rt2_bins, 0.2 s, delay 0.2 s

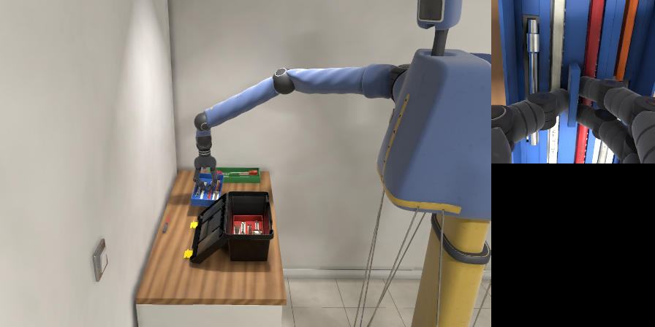R 927 -483 90, -4 0 -100, -99 -12 4, 2, tips 0 -13 175, 15 11 178, -15 11 178. Base. Camera 475 1442 1061, 12 -91 -39, -99 -14 1

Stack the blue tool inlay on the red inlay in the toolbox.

0 128 127 143 128 128 128 255 128 128 128 128 128 128 128 128 128 128 128 128
